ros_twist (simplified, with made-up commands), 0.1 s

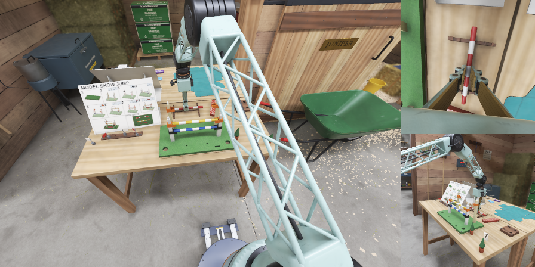R 946 353 41, 1 0 -100, 99 17 1, 14. Base. Camera 59 213 754, 66 2 -75, 4 -100 0

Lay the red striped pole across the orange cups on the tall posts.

twist: {linear: {x: -0.052, y: -0.023, z: 0.135}, angular: {x: 0.00, y: 0.00, z: 0.00}}
gripper: {position: 0.008}
cmd_vel: {linear: {x: 0.000, y: 0.000}, angular: {z: 0.00}}
